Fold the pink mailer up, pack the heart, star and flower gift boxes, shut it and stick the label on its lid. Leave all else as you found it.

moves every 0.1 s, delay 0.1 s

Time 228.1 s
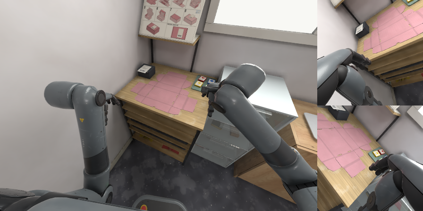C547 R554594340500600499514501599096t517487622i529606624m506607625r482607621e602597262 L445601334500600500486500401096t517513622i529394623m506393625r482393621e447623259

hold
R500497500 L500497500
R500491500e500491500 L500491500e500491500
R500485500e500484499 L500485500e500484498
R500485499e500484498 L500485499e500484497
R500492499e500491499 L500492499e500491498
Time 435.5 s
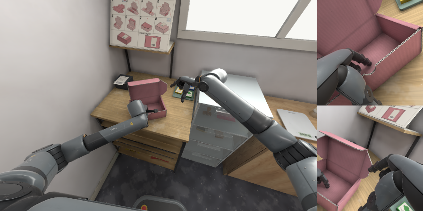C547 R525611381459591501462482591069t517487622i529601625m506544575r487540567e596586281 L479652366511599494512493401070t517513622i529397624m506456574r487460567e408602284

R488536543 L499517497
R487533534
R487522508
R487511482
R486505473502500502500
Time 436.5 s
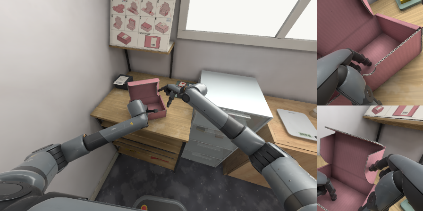C547 R505623384444583507463468587071t517487622i529605624m506544575r487540567e583595283 L479652365511599494512493401070t517513622i529397624m506456574r487460567e408602284

R478499531504497509500
R483503533504498507500i500503499
R488506532503499505500
R491507528502499504500
R495506517
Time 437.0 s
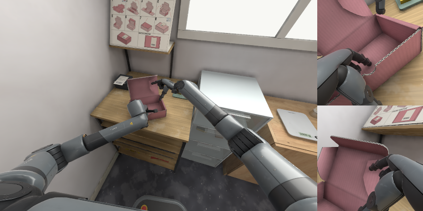C547 R496623399433574509464458583071t517487622i529605624m506544575r487540567e567589293 L479652365511599494511493401070t517513622i529397624m506456574r487460567e408602284

L499517496
hold
R501503504
hold
hold
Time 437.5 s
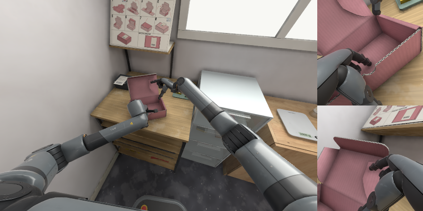C547 R495623401433574510464457583071t517487622i529606623m506544575r487540567e565588294 L479652365511599494511492401070t517513622i529397624m506456574r487460567e408602284

R500503503
hold
Ri500501499
R502502501499501499500
R509500488497502496500i500501500
R516499473495502492500
R522500466494502490500
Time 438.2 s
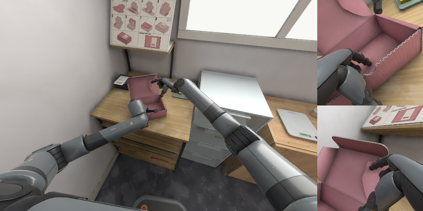C547 R498623396437577509464460585072t517487622i529608623m506544575r487540567e576591289 L480652365511599494511492401070t517513622i529397624m506456574r487460567e408602284

R526501468493503489500i500499501
R530504476494502487500e533496485
R534506484495500486500i500498501
R538505489497498485500
R539504492499497485500
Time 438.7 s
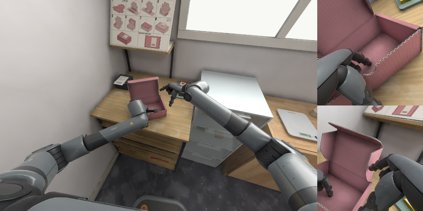C547 R515623382457590504460477589071t517487622i529605624m506544575r487540567e593589281 L479652365511599494511492401070t517513622i529397624m506456574r487460567e408602284

R539503494501496485500
R536503495501496486500
R522502498500497491500
R507502501499499496500
hold
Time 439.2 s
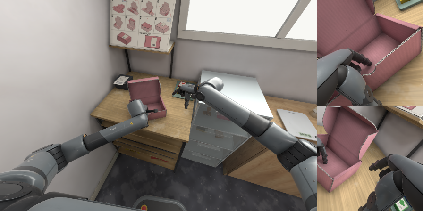C547 R532624378477597504451485586071t517487622i529605624m506544575r487540567e600584278 L479652365511599494511492401070t517513622i529397624m506456574r487460567e408602284

hold
hold
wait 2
R499503503
hold
hold
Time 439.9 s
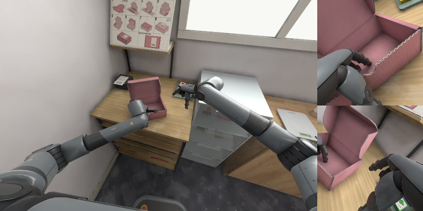C547 R532624378478597503451486586071t517487622i529605624m506544575r487540567e600584279 L479652365511599494511492401070t517513622i529397624m506456574r487460567e408602284

hold
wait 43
R502492502500501500500 L499509496
R503482500 L498501497
R504478499500502500500 L492497500493502501500
R505478497500502500500 L487497503495504502500
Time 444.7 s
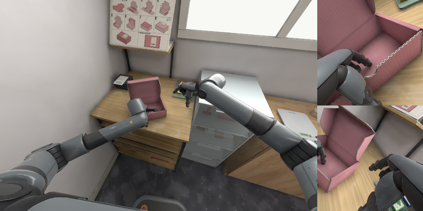C547 R533618377478597504452486587071t517487622i529605624m506544575r487540567e602582277 L478651364510599489510488401067t517513622i528404626m506456574r487460567e407601283

R509484493501504499500 L484501506497504503500
R514492490501507498500 L486505507498503502500i500502500
R517496488501508498500 L491505506498502501500i500499500
R518497488501508499500 L495506505498502501500i500497500
R518499489501508499500e514498482 L496506511499504501500t500499500i500496499
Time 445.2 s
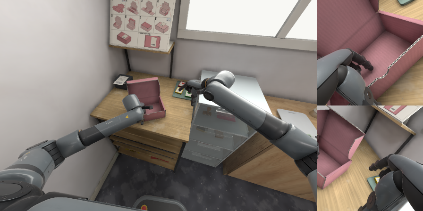C547 R541612372481598509463485591071t517487622i529605624m506544575r487540567e608581271 L473650368506599487504487401063t517514622i527412627m506456574r487460567e405598286

R518501490501508498500 L495506518499506501500i501493499
R518502490501508498500 L496506522498508500500i501491498
R518502489501508498500 L498505522498508500500i501490498
R518502489501508498500 L498506521499508500500i501490498
R519501489501509498500 L497505522499509500500
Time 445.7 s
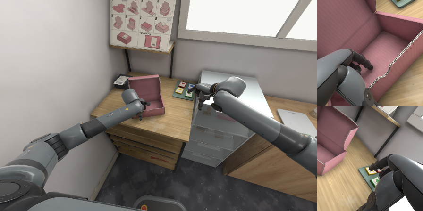C547 R552612365486598514477483596071t517487622i529605624m506544575r487540567e614581261 L472651378504599487490487401064t517513622i528408626m506456574r487460567e408595291

R518502488501509499500 L497505522499509501500
R518502489502508499500 L497505522499508501500
R518502490501508498500 L498505522499508500500
R518501490501508498500 L498505521499508500500i500498500
R518502489501508498500 L498505514499505500500
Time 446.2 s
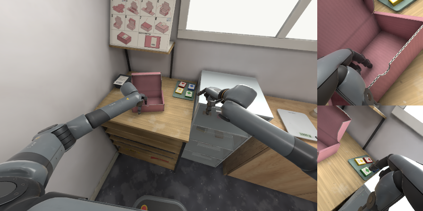C547 R562612359492598519492480598071t517487622i529605624m506544575r487540567e618581251 L471651390502599486475487404066t517513621i528404625m506456574r487460567e414591298

R518502489501508498500 L499501506499502500500i500499500
R518501489501508498500 L501483496t501500500e492491502
R518501489501509498500 L502462490t501499500
R518501487502509498500 L501451483503501500500i500494499
R518500486502508498500e505495484 L498454476506503499500t499500500i501493498
